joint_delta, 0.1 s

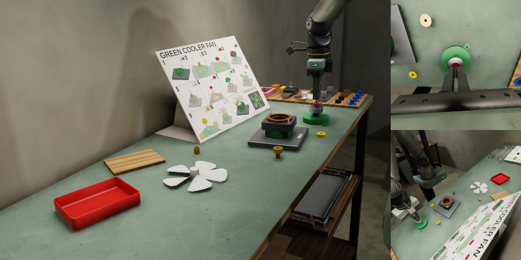R joints 46 28 3 102 -2 50 -49, 414 -350 88, 0 0 -100, 12 -99 0, 7. Torso joints 508. Base. Camera 79 846 404, 53 -78 -33, -84 -54 -7

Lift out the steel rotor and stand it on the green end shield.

R500503500502500494500493 B500500500
